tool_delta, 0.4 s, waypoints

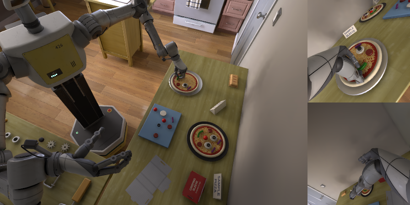R -120 486 173, 66 17 73, 74 -2 -67, 104, tips 9 -10 133, 25 112 135, 7 113 135, -11 113 131. L 198 964 859, 2 100 -2, -74 2 68, 0, tips 18 -39 122, 19 -63 124, 7 -47 76, -11 -44 67. Camera 1831, 0 84 54, 100 0 0

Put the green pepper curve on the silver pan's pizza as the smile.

R500500500500500500500 L501500500500500500503t500503500i500497500m500500500r500501500
